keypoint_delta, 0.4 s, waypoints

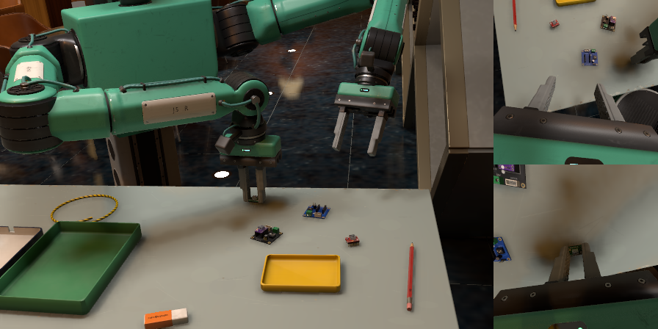R -28 494 986, 0 100 0, -95 0 30, 20. L 173 410 994, -35 77 -53, -84 -1 55, 61. Camera 513, -3 40 92, 100 9 0

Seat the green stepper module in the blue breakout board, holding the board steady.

R504483500490499497509500499 L497503501499498497500497497
